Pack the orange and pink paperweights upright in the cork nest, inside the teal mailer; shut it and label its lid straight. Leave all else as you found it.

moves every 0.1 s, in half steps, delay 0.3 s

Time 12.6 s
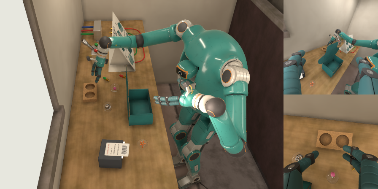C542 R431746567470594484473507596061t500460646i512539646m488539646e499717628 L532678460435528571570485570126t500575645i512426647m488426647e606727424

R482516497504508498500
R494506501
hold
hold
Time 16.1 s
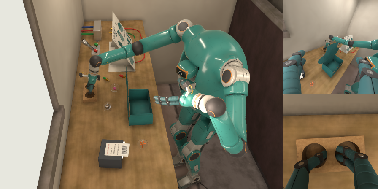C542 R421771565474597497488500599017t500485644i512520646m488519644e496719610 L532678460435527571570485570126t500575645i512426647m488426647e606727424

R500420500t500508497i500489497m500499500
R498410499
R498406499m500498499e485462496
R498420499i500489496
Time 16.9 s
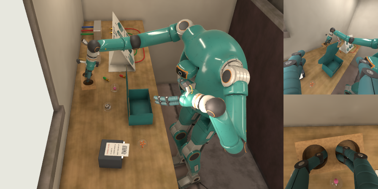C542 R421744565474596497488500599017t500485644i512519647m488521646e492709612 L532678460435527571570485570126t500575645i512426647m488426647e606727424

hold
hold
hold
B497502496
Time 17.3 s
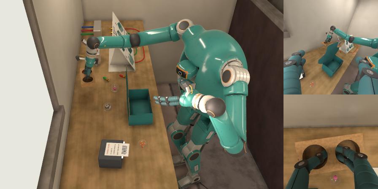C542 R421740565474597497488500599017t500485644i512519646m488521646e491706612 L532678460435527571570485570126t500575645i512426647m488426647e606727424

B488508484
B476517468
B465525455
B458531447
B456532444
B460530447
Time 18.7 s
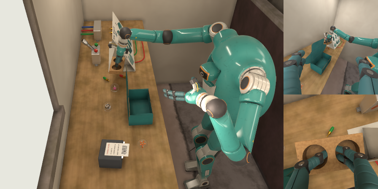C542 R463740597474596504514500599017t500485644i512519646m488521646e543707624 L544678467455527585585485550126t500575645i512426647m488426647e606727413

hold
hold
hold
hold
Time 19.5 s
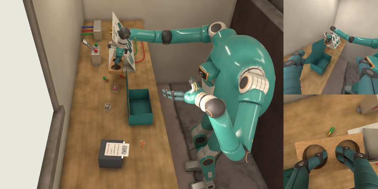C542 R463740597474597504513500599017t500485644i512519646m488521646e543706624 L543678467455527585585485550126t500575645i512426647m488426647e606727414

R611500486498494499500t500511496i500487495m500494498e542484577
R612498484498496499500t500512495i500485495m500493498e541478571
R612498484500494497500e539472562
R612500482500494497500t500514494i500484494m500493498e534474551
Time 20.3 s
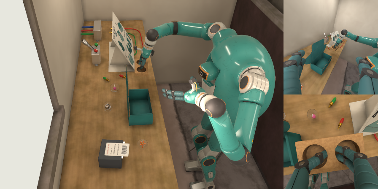C542 R506739591473596502506499600017t500485645i512518646m488520645e558703651 L543678467455527585585485550126t500575645i512426647m488426647e606727414

R524498398500492497500e439478431
R494498392500492497500t500511496i500486495m500495499e433488412
R474496392500492500500t500513495i500485495m500494498
R467502395500494500500t500511496i500486496m500495499
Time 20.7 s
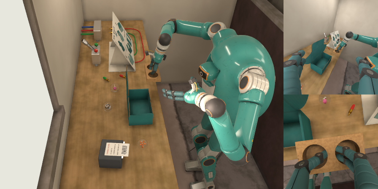C542 R521740576474596500500500600016t500485645i512518646m488520645e555699649 L543678467455528585585485550126t500575645i512426647m488426647e606727414

R461494395499494502500t500510496i500488496m500496499
R461498395499494502500t500511496i500486495m500495499
R460500397499494502500t500513495i500485494m500493498
R462498401499494502500t500514494i500484494
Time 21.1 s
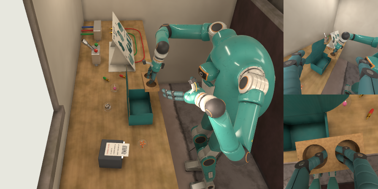C542 R515739553474597500495499600017t500485645i512518647m488520645e542698628 L543678467455527585585485550126t500575645i512426647m488426647e606727413

R470498420
R478498443499496502500
R488500473
R496500492t500511495i500486495m500495498
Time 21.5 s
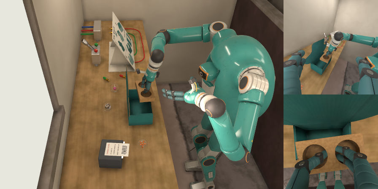C542 R507739531474597498491499600017t500485645i512518647m488520646e536697607 L543678467455528585585485550126t500575645i512426647m488426647e606727413

Rt500509497i500488496m500497499
hold
R500504500
R490524500500506500500
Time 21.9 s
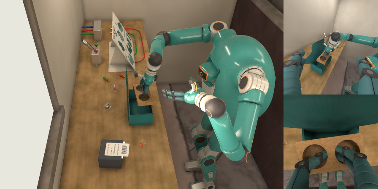C542 R505739526474597498490499599017t500485645i512518647m488520646e535695599 L543678467455527585585485550126t500575645i512426647m488426647e606727414

R480550497500512500500
R478576496500512500500
R482594497500510500500
R491598498t500511495i500487495m500496499
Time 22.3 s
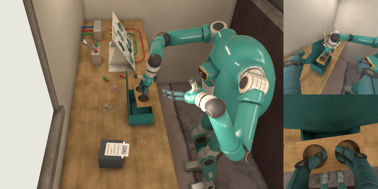C542 R504741526474596498491500600017t500485645i512518647m488520645e535696599 L543678467455527585585485550126t500575645i512426647m488426647e606727414

R497594500t500513495i500486495m500494499
R500572500t500514494i500485494m500493498
R502546501
R500522500
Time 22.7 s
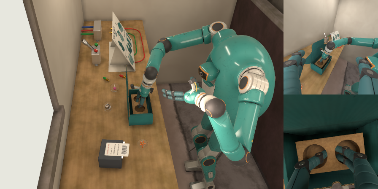C542 R501762525474597500499499600017t500485645i512518647m488520646e537705596 L543678467455527585585485550126t500575645i512426647m488426647e606727414

Rt500509496i500488496m500497499
Rt500510496
Rt500512495i500487495m500495499
Rt500510496i500489496m500496499
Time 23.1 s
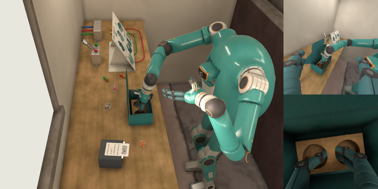C542 R500770525474597500499500600016t500485645i512518646m488520645e539710596 L543677467455527585585485550126t500575645i512426647m488426647e606727413

Rt500503499i500496499m500499500
Rt500499500i500501500m500501500
Rt500498500i500502500m500502500
Rt500497500i500503500m500504500
Rt500496500i500504500m500505501
Rt500483500i500512500m500516502
Rt500473500i500518500m500527502
Rt500473499m500530501
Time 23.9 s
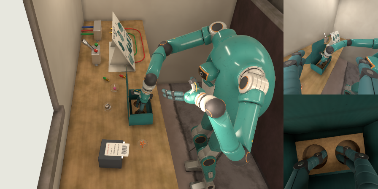C542 R500770525474597500499500600022t500482645i512521647m488522644e539710596 L543678467455527585585485550126t500575645i512426647m488426647e606727414

Rt500488500m500528500
Rt500501500i500503500m500521499
hold
Rm500505499
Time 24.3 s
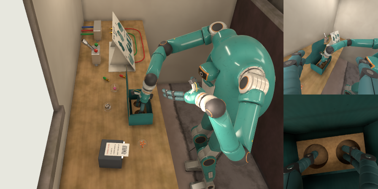C542 R501770525474597500498500600067t500456645i512537647m488543646e539710595 L543678467455527585585485550126t500575645i512426647m488426647e606727414

Rm500501500
Rm500487501
Rm500485501
Rm500485501
Rt500504500i500497500m500495501
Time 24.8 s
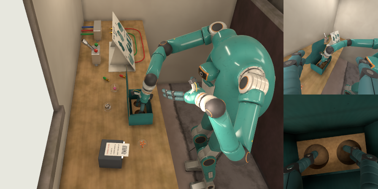C542 R500770525474597500498500600072t500459645i512539647m488557645e539710596 L543678467455527585585485550126t500575645i512426647m488426647e606727414

Rt500517497i500488498m500488500
Rt500526494i500480496m500480499
Rt500495501i500504500m500490501
Rm500494501
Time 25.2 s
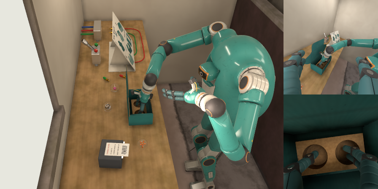C542 R500770525474597500499499600067t500460645i512539647m488548646e539710596 L543678467455527585585485550126t500575645i512426647m488426647e606727414

R501500498t500483503
R501482498
R503456500e496486505
R509426502m500501500e494472508
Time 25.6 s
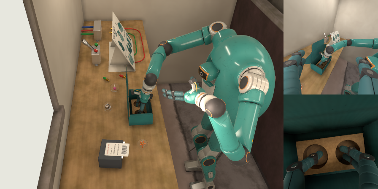C542 R500770525474597501499499600052t500467645i512534646m488539646e539710595 L543678467455527585585485550126t500575645i512426647m488426647e606727414

R515410506e490462513
R524410525500498500500
R529424547500492500500
R533444572500488500500
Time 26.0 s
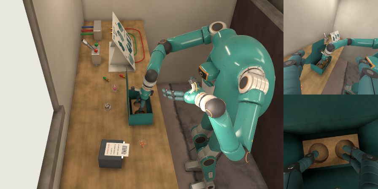C542 R501761525474597500498500600061t500460646i512539646m488537647e538707597 L543677467455527585585485550126t500575645i512426647m488426647e606727414

R534462591500484500500
R534474598500484500500
R534478598500484500500
R535478599500484500500
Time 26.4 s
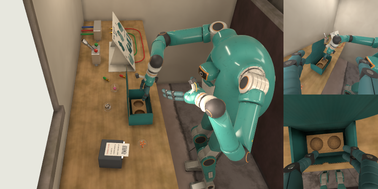C542 R507745534473596498493500600061t500460646i512539646m488538646e537700608 L543678467455527585585485550126t500575645i512426647m488426647e606727414

R535478599500482500500
R534476598498482499500
R531478598498484499500
R521480601499482502500
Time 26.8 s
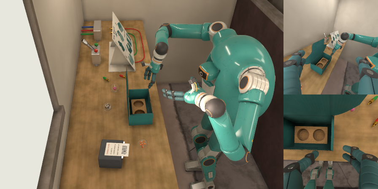C542 R515739556472596494481500598061t500460646i512539646m488538646e543697631 L543678467455527585585485550126t500575645i512426647m488426647e606727414

R506482602499476502500
R480486600499472502500
R457492593498470503500
R435502576498470503500
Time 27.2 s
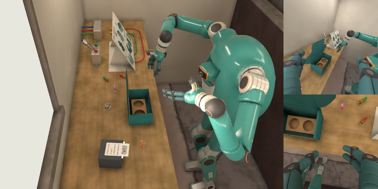C542 R521734577472595490468501595061t500460646i512539646m488538646e558690654 L543678467455527585585485550126t500575645i512426647m488426647e606727414

R417510553499472502500
R408518516500478503500
R404522481500486503500
R407526457500492503500
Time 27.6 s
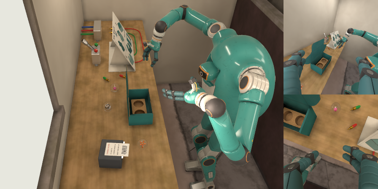C542 R513733596472595483448501586061t500460646i512539646m488538646e573683667 L543678467455527585585485550126t500575645i512426647m488426647e606727414

R410528447502494501500
R414528445502496501500
R413526442500496503500
R415528443500496503500
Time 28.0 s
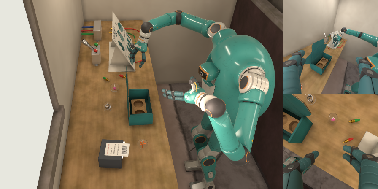C542 R495736596474594479439501579061t500460646i512539646m488538646e562690658 L543678467455528585585485550126t500575645i512426647m488426647e606727414

R418526446
R434520455502498501500
R454514468
R476506482500498503500
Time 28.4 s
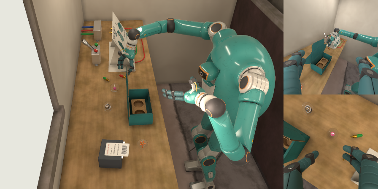C542 R474743583475594478436501577061t500460646i512539646m488538646e548696641 L543678467455528585585485550126t500575645i512426647m488426647e606727414

R492502494
hold
hold
R497520498t500496500i500504500m500505500
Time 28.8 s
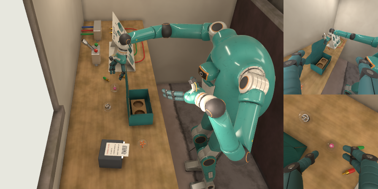C542 R464746576475594477435501576061t500460646i512539646m488538646e542697628 L543678467455527585585485550126t500575645i512426647m488426647e606727414

R491540496t500494500i500506500m500507500
R489558494
R488562493m500503500
R489558494
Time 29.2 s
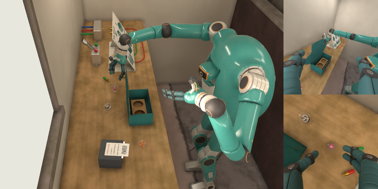C542 R463747576474594477435500576063t500459646i512540646m488539647e542697628 L543678467455527585585485550126t500575645i512426647m488426647e606727414

R492548494
R495538494
R495532496
R497518498
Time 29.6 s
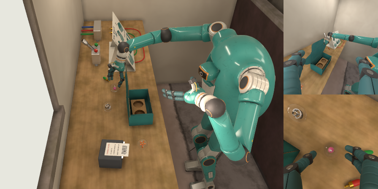C542 R461758575475594477435501576073t500454646i512544646m488545647e541703623 L543678467455527585585485550126t500575645i512426647m488426647e606727414

hold
hold
hold
Rt500504500i500496500m500496500
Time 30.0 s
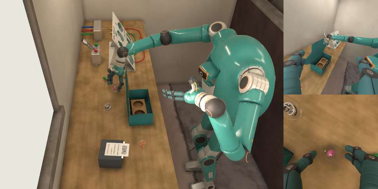C542 R460766574474594477435501576073t500454646i512544646m488545647e541706620 L543678467455527585585485550126t500575645i512426647m488426647e606727414

Rt500505500i500495500m500495500
Ri500495500m500495500
Rt500505500i500495500m500495500
Rt500505500i500495500m500495500
Rt500505500i500495500m500495500
Rt500505500i500495500m500495500
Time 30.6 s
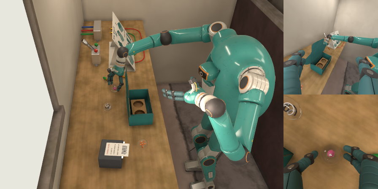C542 R460766574474594477435500576064t500459646i512540646m488540647e541706620 L543678467455527585585485550126t500575645i512426647m488426647e606727414

Rt500505500i500495500m500495500
Rt500505500i500495500m500495500
Rt500505500i500495500m500495500
Rt500501500i500495500m500501500
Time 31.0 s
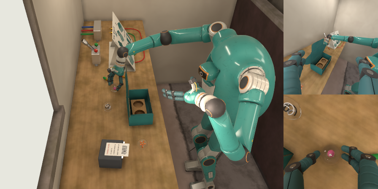C542 R460766574474594477435500576054t500464646i512535646m488535647e541706620 L543678467455527585585485550126t500575645i512426647m488426647e606727414

Ri500495500
Ri500495500
Ri500499500m500499500
Rt500510498i500495499m500493499
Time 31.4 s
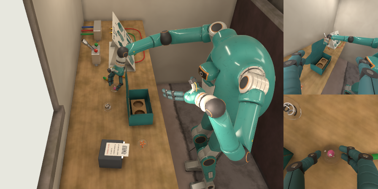C542 R460766574474594477435500576047t500467646i512528647m488534647e541706620 L543678467455527585585485550126t500575645i512426647m488426647e606727414

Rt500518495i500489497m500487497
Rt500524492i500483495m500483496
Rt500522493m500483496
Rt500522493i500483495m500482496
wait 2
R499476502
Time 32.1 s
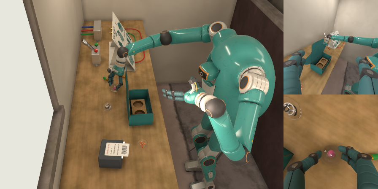C542 R460766574474594477435500576042t500470645i512526646m488532646e541706620 L543678467455527585585485550126t500575645i512426647m488426647e606727414

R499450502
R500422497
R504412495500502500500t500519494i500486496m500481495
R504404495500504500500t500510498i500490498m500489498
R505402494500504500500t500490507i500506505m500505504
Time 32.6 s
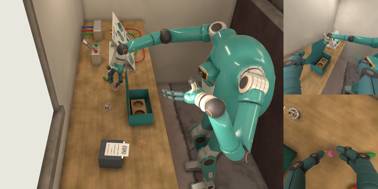C542 R459759574474594477435500576020t500483642i512516644m488523645e541703622 L543678467455527585585485550126t500575645i512426647m488426647e606727414

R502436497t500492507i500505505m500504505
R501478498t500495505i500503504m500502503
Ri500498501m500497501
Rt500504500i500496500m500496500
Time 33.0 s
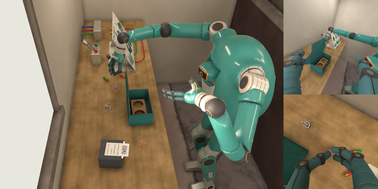C542 R460739573473594478437500577007t500489643i512510644m488515645e540694624 L543678467455527585585485550126t500575645i512426647m488426647e606727414

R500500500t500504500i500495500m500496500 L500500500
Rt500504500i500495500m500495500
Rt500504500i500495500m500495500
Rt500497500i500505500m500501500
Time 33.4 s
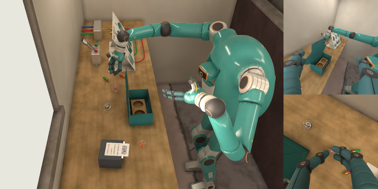C542 R461738573473594478437500577006t500488645i512510646m488513646e540692624 L543678467455527585585485550126t500575645i512426647m488426647e606727414

R500510503t500487500i500515500m500511500
R502520507t500479500i500523500m500520500
R504528508500498500500t500474500i500526500m500525500
R504528508t500475500i500525500m500525500
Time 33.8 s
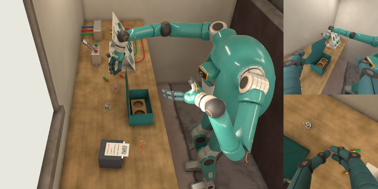C542 R461739573473594478437500577003t500489645i512509647m488511646e540692624 L543678467455527585585485550126t500575645i512426647m488426647e606727414

R502528507500498500500
R502526507
R502528507
R501528506
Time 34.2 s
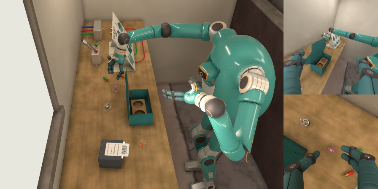C542 R461744574473594478436500577061t500460646i512538647m488538647e540695626 L543678467455527585585485550126t500575645i512426647m488426647e606727414

R500528503500498500500
R503528502
R502526501
R502526501
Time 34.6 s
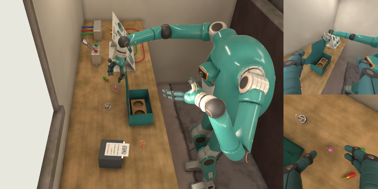C542 R461750576474594478436500576071t500455645i512543647m488544647e541698627 L543678467455527585585485550126t500575645i512426647m488426647e606727414

R503528500
R501528498
R501526498
R501526498
